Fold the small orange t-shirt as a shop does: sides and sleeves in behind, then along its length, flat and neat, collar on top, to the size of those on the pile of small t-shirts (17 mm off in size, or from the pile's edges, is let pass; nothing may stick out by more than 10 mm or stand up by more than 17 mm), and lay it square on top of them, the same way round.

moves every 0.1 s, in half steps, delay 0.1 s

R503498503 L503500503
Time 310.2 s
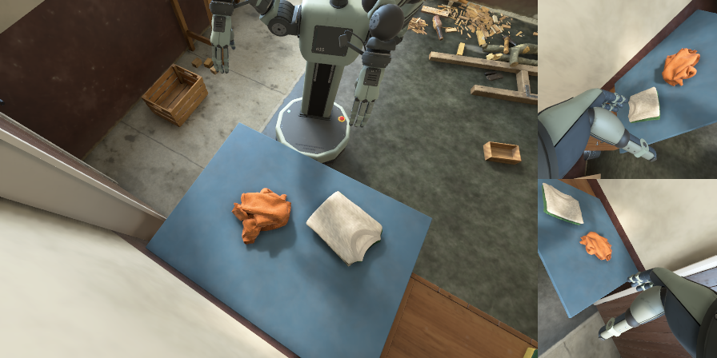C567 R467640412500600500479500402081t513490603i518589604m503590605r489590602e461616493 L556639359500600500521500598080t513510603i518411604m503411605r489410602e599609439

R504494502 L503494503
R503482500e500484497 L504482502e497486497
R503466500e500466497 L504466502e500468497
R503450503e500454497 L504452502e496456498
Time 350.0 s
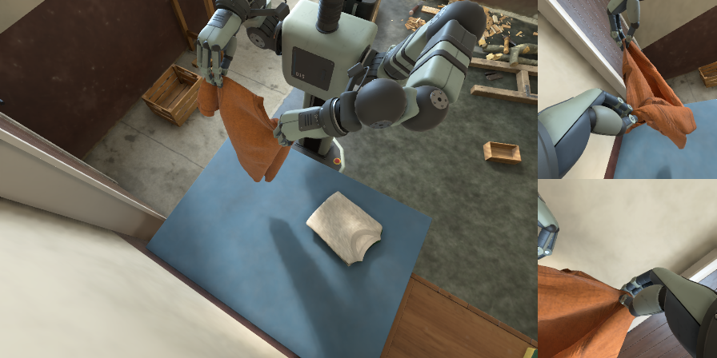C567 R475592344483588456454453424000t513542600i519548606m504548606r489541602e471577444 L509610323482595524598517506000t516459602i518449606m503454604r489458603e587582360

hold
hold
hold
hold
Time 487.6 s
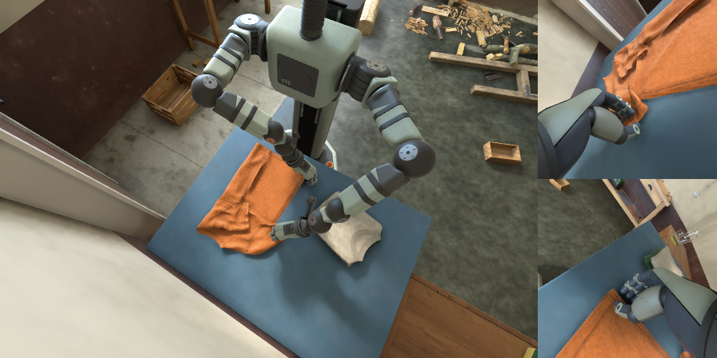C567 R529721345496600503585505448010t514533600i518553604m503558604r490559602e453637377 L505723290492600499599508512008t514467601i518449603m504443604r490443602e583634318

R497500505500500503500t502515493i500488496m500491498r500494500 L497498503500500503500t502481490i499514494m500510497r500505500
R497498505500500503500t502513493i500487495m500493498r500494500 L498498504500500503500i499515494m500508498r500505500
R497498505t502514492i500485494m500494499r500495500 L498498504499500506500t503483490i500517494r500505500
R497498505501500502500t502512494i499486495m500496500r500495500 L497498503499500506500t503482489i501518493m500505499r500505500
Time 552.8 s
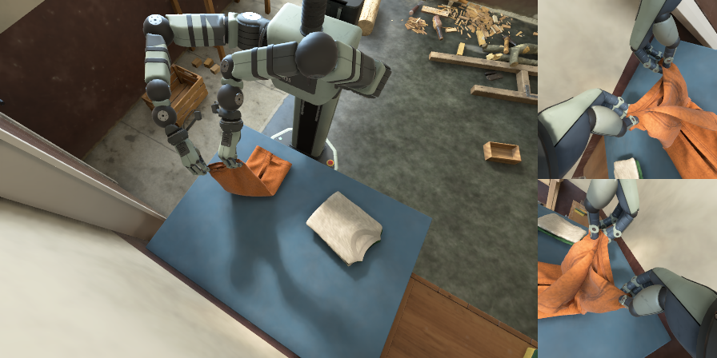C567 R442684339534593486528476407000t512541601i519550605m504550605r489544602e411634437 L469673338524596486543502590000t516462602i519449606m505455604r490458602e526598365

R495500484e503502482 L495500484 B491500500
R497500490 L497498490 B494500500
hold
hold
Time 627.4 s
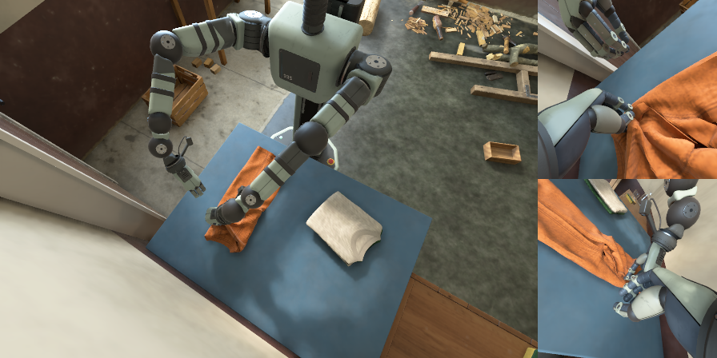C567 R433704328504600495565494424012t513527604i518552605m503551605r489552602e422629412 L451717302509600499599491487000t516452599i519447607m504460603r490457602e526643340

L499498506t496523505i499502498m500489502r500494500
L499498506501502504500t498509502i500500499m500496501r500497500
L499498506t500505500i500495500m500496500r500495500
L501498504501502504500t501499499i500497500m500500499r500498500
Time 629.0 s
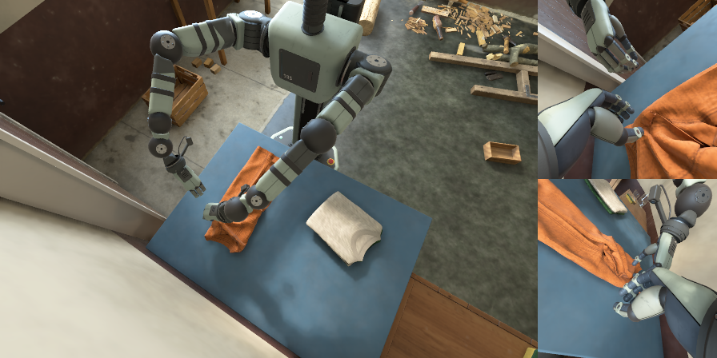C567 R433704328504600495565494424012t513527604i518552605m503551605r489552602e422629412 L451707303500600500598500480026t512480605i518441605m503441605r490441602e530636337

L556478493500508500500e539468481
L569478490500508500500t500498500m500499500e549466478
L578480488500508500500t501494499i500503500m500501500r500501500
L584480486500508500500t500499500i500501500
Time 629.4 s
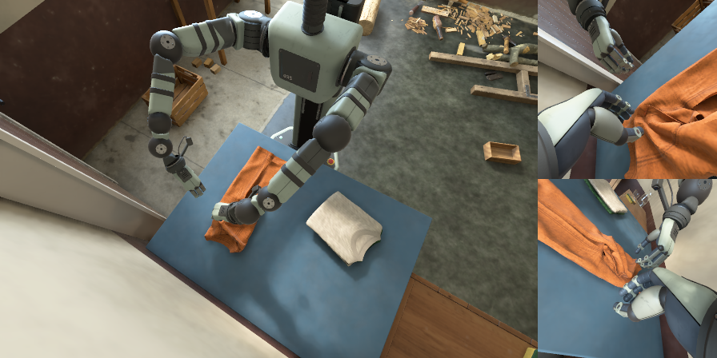C567 R433704328504600495565494424012t513527604i518552605m503551605r489552602e422629412 L461703302500600500597500475024t513479605i518442605m503442605r490442602e538628334

L585482488502508499500t500496499i500502500r500501500
L585484488502508499500t500492498i500504499m500502499r500501500
L578486488500508500500t500501500i500500501m500501500
L568486489500508500500i500499500m500499500r500501500
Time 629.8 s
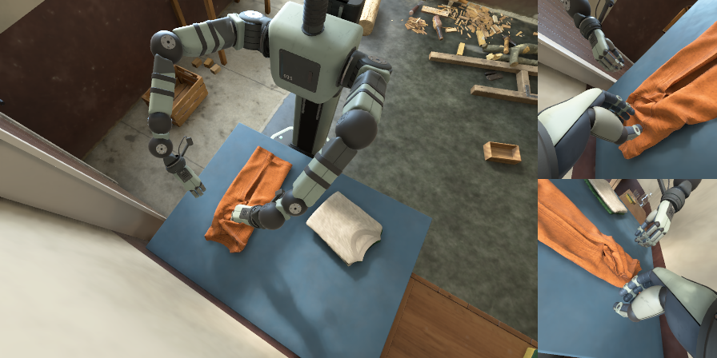C567 R433704328504600495565494424012t513527604i518552605m503551605r489552602e422629412 L479700299500600500595500469017t513474604i518445605m503443605r490443602e550620331

L555488492500508500500m500500501
L537492495500506500500
L520496499500504500500
Lm500501500
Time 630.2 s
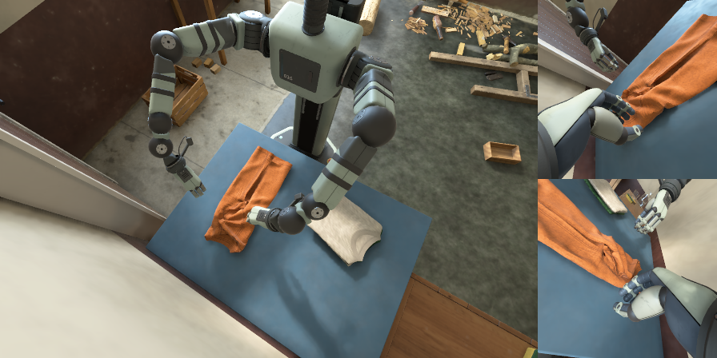C567 R433704328504600495565494424012t513527604i518552605m503551605r489552602e422629412 L490697297499600500593501464020t513477604i518444605m503443605r490444602e557616330

L501498502
hold
hold
L500498503
L497498503
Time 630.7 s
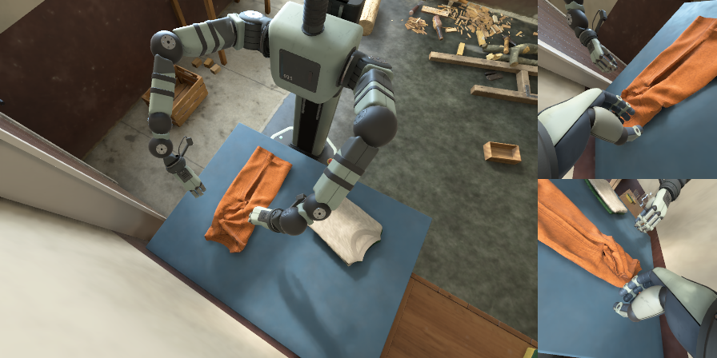C567 R433704328504600496565494424012t513527604i518552605m503551605r489552602e422629412 L491697297500600500593500464020t513477604i518444605m503444605r490444602e557616330

hold
hold
hold
R517498505501500502500 L496502498500490500500r500501500
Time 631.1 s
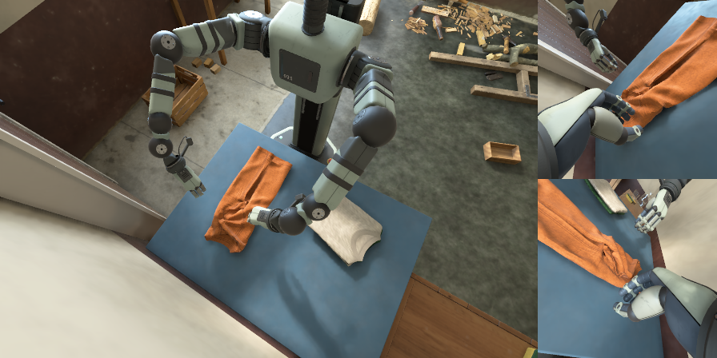C567 R433704328504600495565494424012t513527604i518552605m503551605r489552602e422629412 L490697297500600500593500464020t513477604i518444605m503444605r490444602e557617330

R533500506 L491506495500480500500t500494499i500503499m500502499
R548498508 L487508490500474500500t500500501i500500501m500501500
R553498509 L484508487500474500500t500498500i500501500m500501500r500502500
R560498511 L480508485500474500500t501488496i500507498m500504499r500501500
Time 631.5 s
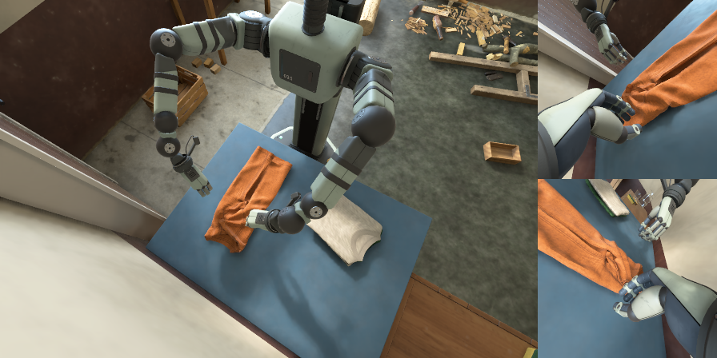C567 R440704329503600496565495424012t513527604i518552605m503551605r489552602e423628413 L488699295500600500597500477017t513475604i518445605m503445605r490445602e556616331

R567500510502500499500 L477510485500474500500t500499500i500502500m500502500r500502500
R572498509 L476510483498474501500t500497499i500502500r500501500
R573498508 L476512483498474501500t499506502i500497501
R574498509e509500485 L477514485500474500500t500501501i500499500r500501500
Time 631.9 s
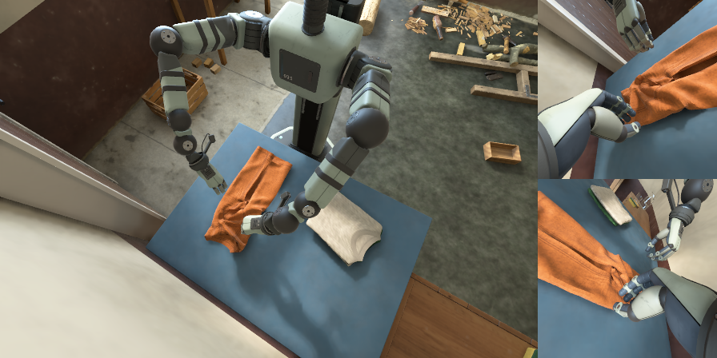C567 R454704330503600497565496424012t513527604i518552605m503551605r489552602e424626412 L483701291500600500600500496010t513470603i518448605m503447605r490447602e554618331

R572498509 L476514486500474500500t500495499i500503499m500502499
R565498507501500502500 L477512488498474501500t500501500i500499500m500501500r500501500
R561500502 L481514489500476500500t501494498i500503499m500502499
R558502499 L485512491500480500500t500504501i500498501m500500501
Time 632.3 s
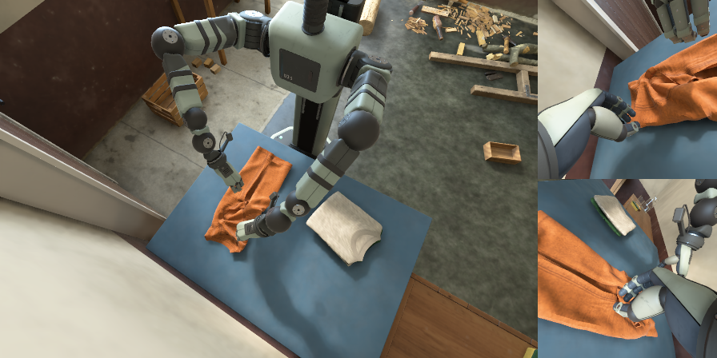C567 R468704332502600497565497424012t513527604i518552605m503551605r489552602e426624410 L478704288500600500599500514009t513470603i518448605m503449605r490448602e550621331

R557504495 L485512494500482500500t500499500i500499500
R556508493501500502500 L485512497498484501500t501493498i500503499m500502499
R559514494 L483512495498484501500t500503501i500501501m500499500
R559518494501500502500 L483514495499484498500i500500501m500499500
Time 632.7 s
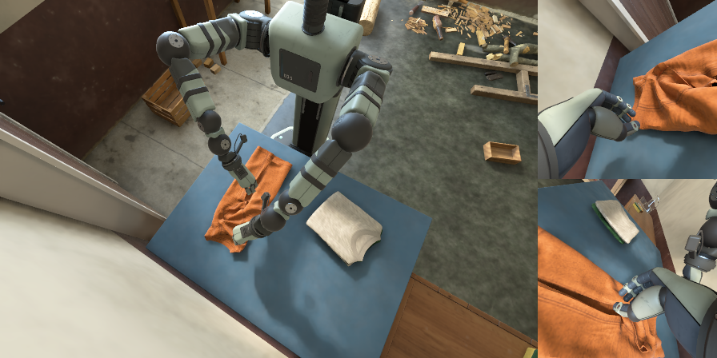C567 R479706330501600498565498424012t513527604i518552605m503551605r489552602e431624404 L474707286499600500596501527004t513467603i518450604m503450605r490448602e546623331

R555520492 L485514497499484498500
R549522494501500502500 L487514500500486500500
R542522495e523524471 L490514498498486501500
R530522496501500502500 L494516499500484500500
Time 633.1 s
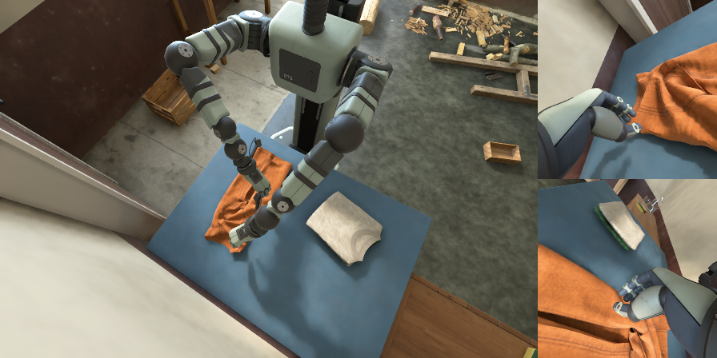C567 R490710328500600499565499424012t513527604i518552605m503551605r489552602e437626397 L471710285500600500593500537012t513473604i518449605m503448605r490448602e543625332

R519524498 L496518501500484500500
R510524500 L497522503
R503526503 L500526503
R500528503 L500528503
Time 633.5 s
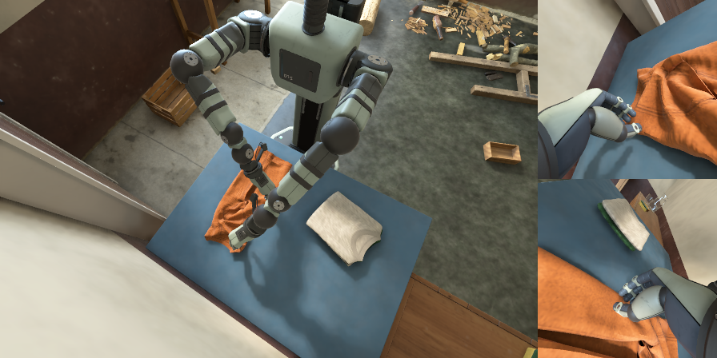C567 R494715328500600500565500424012t513527604i518552605m503551605r489552602e440630393 L470715284500600500589500545012t513473605i518449605m503448605r490448602e541628332

R500528503 L501526502
R501520502 L501522502
R500514503 L503516503
R500506503 L500508503
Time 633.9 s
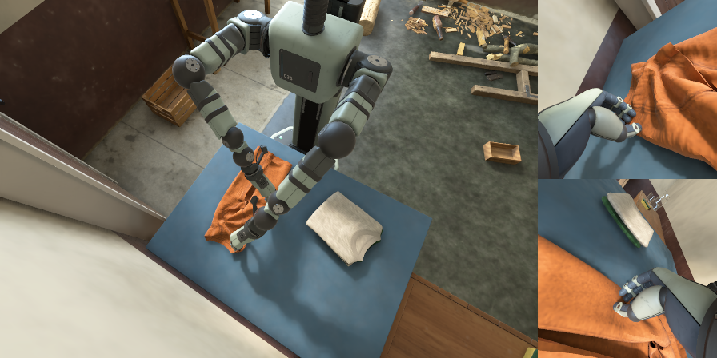C567 R494720328500600500565500424012t513527604i518552605m503551605r489552602e440633392 L470720284500600500589500545012t513473605i518449605m503448605r490448602e540632332

Rm500501500 L498502501500502500500
L496500501
L494500499500502500500
L492500499500504500500
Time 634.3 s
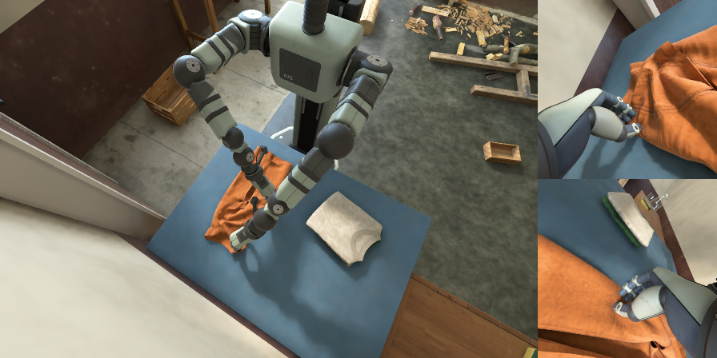C567 R494721328500600499565499424012t513527604i518552605m503551605r489552602e440634392 L469721284500600500590500544012t513473605i518449605m503448605r490448602e539634332

L490500498
L487500497500502500500i500499500
L487498497500502500500m500500501
Rt500500501m500501501 L487498497500504500500
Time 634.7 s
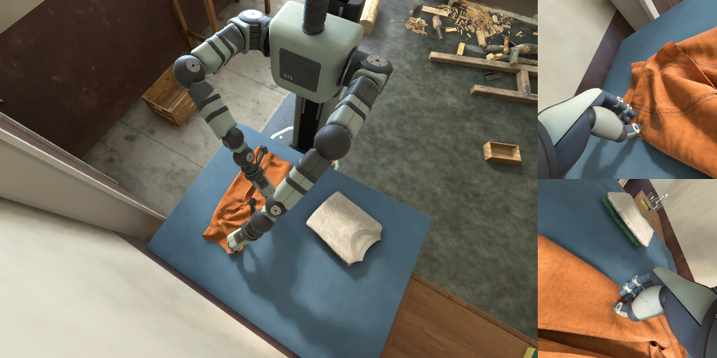C567 R494721328500600499565500424012t513527604i518552605m503551605r489552602e440634392 L467721283500600500591500542012t513473605i518449605m503448605r490448602e537636332

L489500496t500499500
L490500498500502500500
Rm500502500 L490500498500502500500
Ri500500501 L492500499m500499500
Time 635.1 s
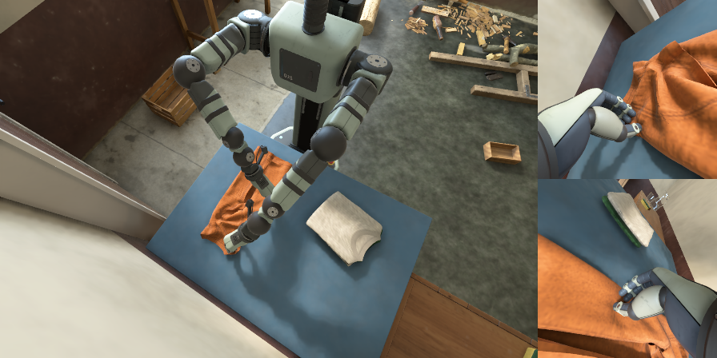C567 R494720328500600499565499424012t513527605i518552605m503551605r489552602e440633392 L465721282500600500592500540011t513473605i518449605m503449605r490448602e536639333

Rt499499500 L494500499498502501500
hold
L501500502500502500500m500498500
hold
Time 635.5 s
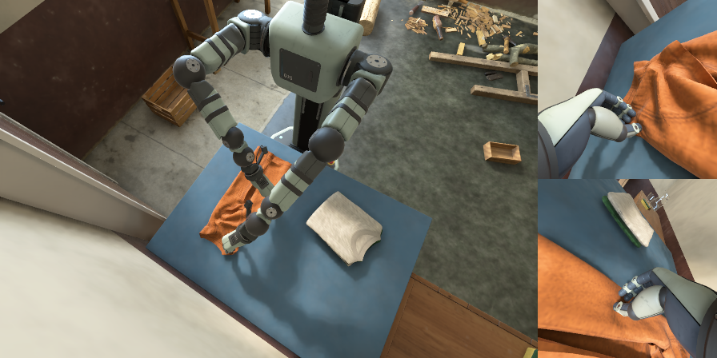C567 R494720328500600499565500424012t512527605i517551606m503552605r489552602e440633392 L463721282500600500592500539011t513473605i518449605m503449605r490448602e535641333

Rm500500501 Lt499500499
hold
Rt500499499i501500499
L501498502
Ri500501499 Lt501496499i500502499m500501500r500503500
Lt502488497i500506498m500503499r500505500
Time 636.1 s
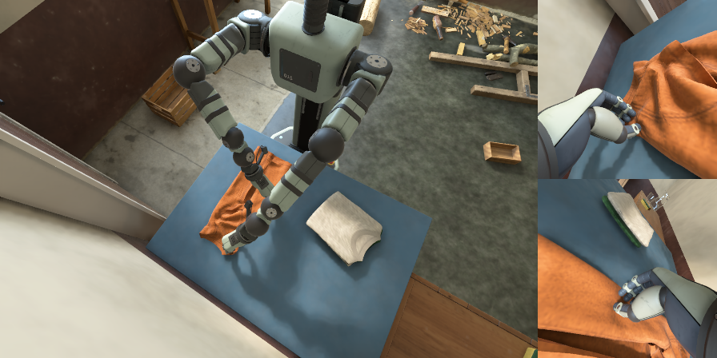C567 R494721328500600499565499424012t513527604i518551605m503552605r489552602e440634392 L463721282500600500592500539012t512473604i518449605m503448605r490448602e535641333

Rm500499500r500499500 Lt502482493i499510496m500505498
Rt501506498i500496499m500497499r500495500 Lt502484494
Rt501513496i499492498m500496498r500494500 Lt501493498i500504499r500502500
Rt502519493i499489496m500494497 Lt501500501i500502500m500500501
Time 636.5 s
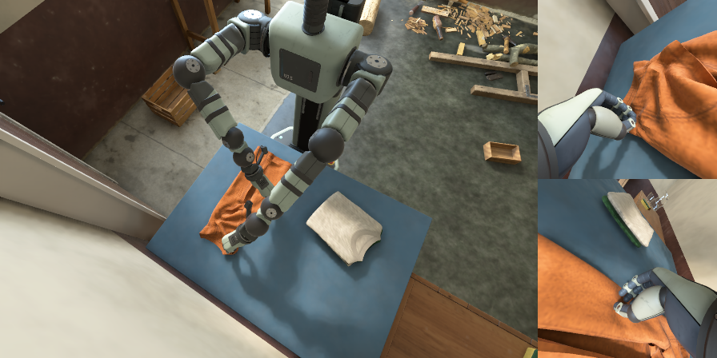C567 R494721328500600499565499424008t513529603i518550604m503550605r489549602e440634392 L463721282500600500592500539000t513460600i517454603m503452603r490453602e535641333

R500502503t501514495i500493497m500496498 Lt501503501i500502500r500502500
Rt501507498i500496499m500498500 Lt500503501i500502500r500502500
Rt501501500i500498500m500500501r500499500 Lt500503501i500501500
Rt501498501i500499500r500498500 Lt500504502i500500501m500499501
Rt500497502i500499500m500500501 Lt500504502i500499501
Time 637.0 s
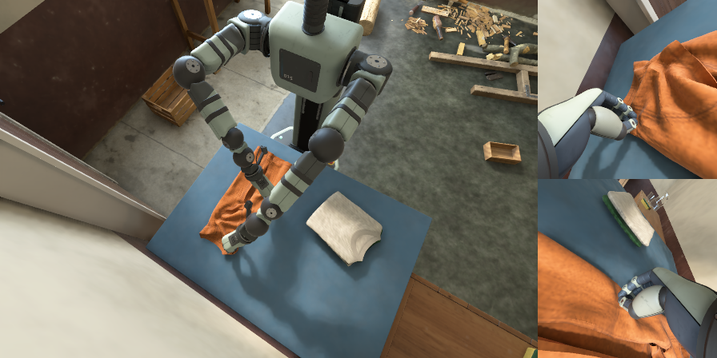C567 R493721328500600500565500424000t513538601i517546604m503546604r489545602e440634392 L463721282500600500592500539000t513465602i517454604m503452604r490455602e535641333

Rt500497502r500498500 Lr500501500
Rt500496502i500501501m500501501
Rm500501501 Lr500502500
Rt500496501r500499500 Lt500501500
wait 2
R498488501500502500500t500497501 Lt500501501
R496474501500506500500t500497501i500503501m500502501r500502500
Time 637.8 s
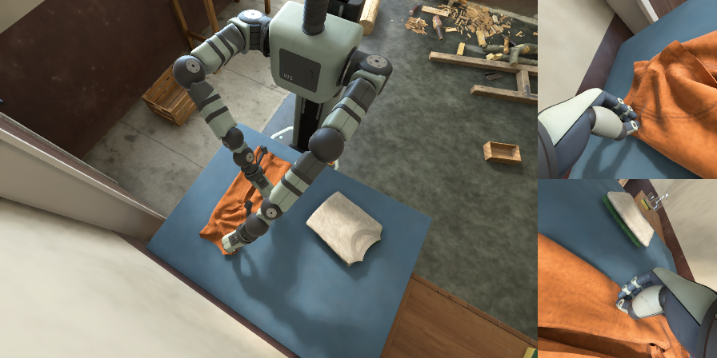C567 R494721328500600500565500424000t513534603i517546604m503546604r489543602e440634392 L463721282500600500592500539003t513468603i517453605m503452605r490457602e535641333

R493460498500506500500t500496501i500504501m500503501r500506500
R492454499500506500500t500496501i500504501m500504501r500508500
R490458498500506500500m500503500 Lm500501500
R487470497500508500500t500499500i500501500
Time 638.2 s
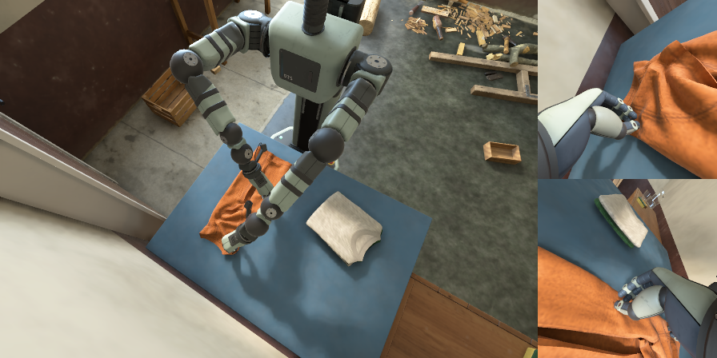C567 R492714327500600500562500422007t513530604i517550605m503549606r489548602e439629394 L463721282500600500592500539003t513468604i517453605m503452605r490457602e535641333

R481484489501512502500
R472494484503518500500i500499500m500499500
R461498475503520500500
R452500469501522502500m500499500r500499500
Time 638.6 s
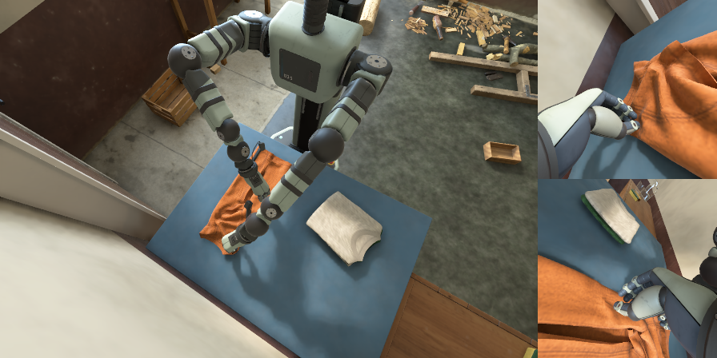C567 R488710325500600501555501417009t513529604i517550605m503550605r489551602e439626395 L463721282500600500592500539003t513468604i517453605m503452605r490457602e535641333

R443498461501522502500e499516496
R439500459501520502500
R439498457501520502500t500501500
R440498458501520502500i500499500r500499500
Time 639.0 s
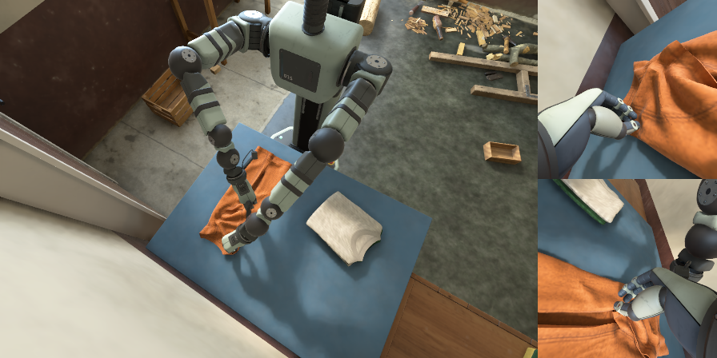C567 R477710317500600502542502409008t513529604i517550606m503550605r489550602e439628394 L463721282500600500592500539003t513468604i517453605m503452605r490457602e535641333

R446498461501520502500t500502499i500497499m500499499
R452498466501522502500t500507498i500495498m500497499
R467498475501522502500t500499500i500499500m500500501
R479500484501520502500t500504499i500497499m500499500
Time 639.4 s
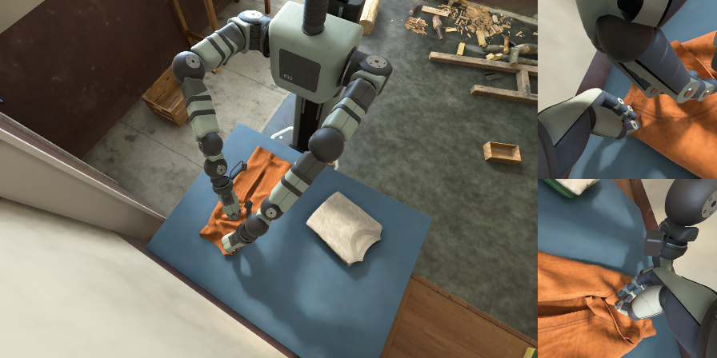C567 R465710309499600504528504404004t513532603i517547605m503548605r489549602e441631392 L463721282500600500592500539003t513468604i517453605m503452605r490457602e535641333

R491508495501512502500t501511496i500494498m500497498
R497518500t500498501i500502501m500501500
R500530503m500501501
R501534502
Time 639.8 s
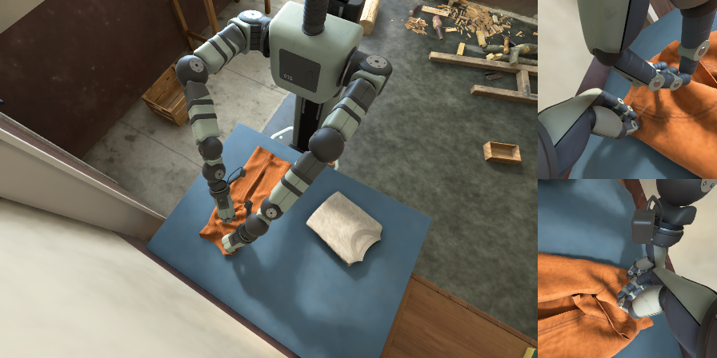C567 R462712306499600505519505402000t513536602i518545604m503547604r489549602e443632390 L463721282500600500592500539003t513468604i517453605m503452605r490457602e535641333

R503532503t500497501
R503524503i500501500
R501514504
R499504506
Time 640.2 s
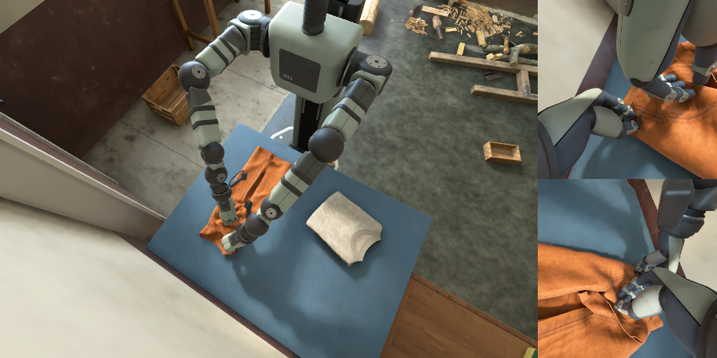C567 R462719306499600505519505402005t513530604i518548606m503548605r489549602e443636389 L463721282500600500592500539003t513468604i517453605m503452605r490457602e535641333

R501500507
R500498510
R500498513
R501498514
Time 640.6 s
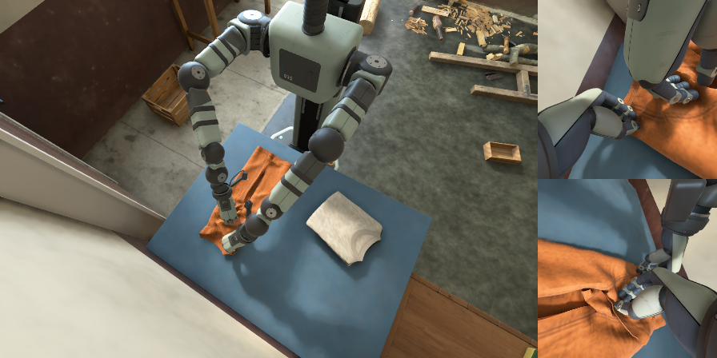C567 R462719307499600505519505402006t513530604i518549605m503548605r489549602e443636390 L463721282500600500592500539003t513468604i517453605m503452605r490457602e535641333

R501500517
R501500517
R501500520
R501500520e486506508
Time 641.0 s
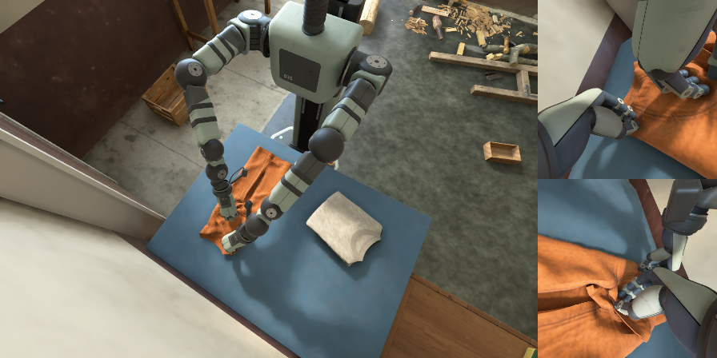C567 R462719310499600505519505402006t513530604i518549606m503548605r489549602e441635391 L463721282500600500592500539003t513468604i517453605m503452605r490457602e535641333

R499500521
R500500523
R500500523
R499500524 Lr500501500
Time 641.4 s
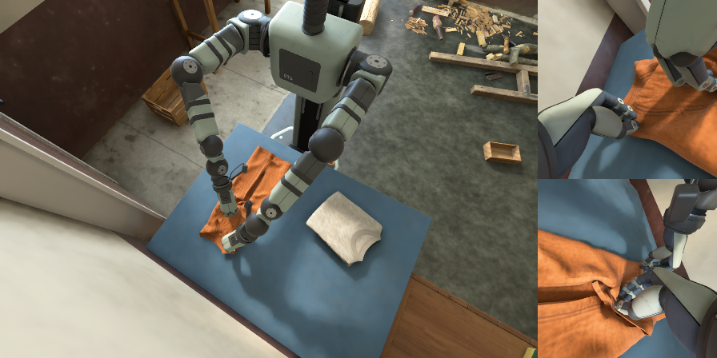C567 R462719314499600505519505402006t513530604i518549606m503549606r489549602e437635394 L463721282500600500592500539003t513468604i517453605m503453605r490457602e535641333

R499500524i500498499m500500499
R498500522
R499500521
R499500518
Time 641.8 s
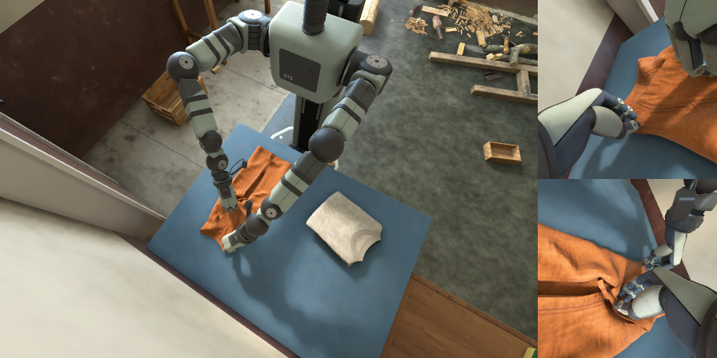C567 R462719318499600505519505402006t513530604i518549605m503549605r489549602e435633396 L463721282500600500592500539003t513469604i517453605m503453605r490458602e535641333

R499500518
R499500518
R498492517499498498500
R497482518496496498500m500499501
